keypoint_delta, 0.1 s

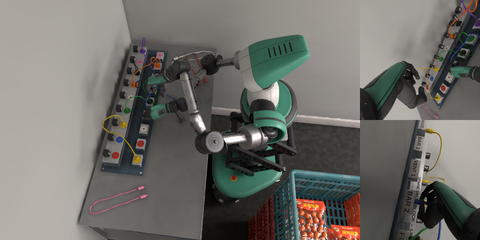R -223 1358 876, -77 44 46, -59 -22 -77, 0, tips 12 37 104, 18 60 108, 6 45 62, -10 43 56, -22 42 51. L -135 1071 784, -18 92 -34, 89 1 -45, 11, tips 17 -28 106, 18 -65 108, 6 -44 74, -10 -40 66, -22 -39 60. Base. Camera 1412, -2 86 52, 100 2 0

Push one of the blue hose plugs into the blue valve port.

R499511500499501498504503505t509523483i506472479m500499500r500500500l501499501 L497501500505500498497500502t500501500i500500500m500499500r500500500l501500501 B500500500
